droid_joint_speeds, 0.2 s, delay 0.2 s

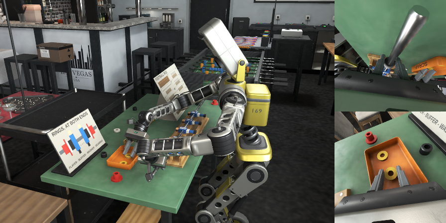R joints 64 -8 -72 58 -112 43 -14, 525 229 22, 26 72 -64, 94 -34 0, 34. L joints 98 84 -113 96 131 -77 -98, 353 347 45, -11 -64 -76, 99 -16 0, 28. Torso joints 347. Base. Camera 125 1403 740, 16 -91 -38, -98 -17 0

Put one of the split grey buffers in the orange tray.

[0.00, -0.01, 0.02, -0.04, 0.07, 0.01, -0.11, 0.60, 0.00, 0.00, 0.00, 0.00, 0.00, 0.00, 0.00, 1.00, 0.000, 0.000, 0.000, 0.00]
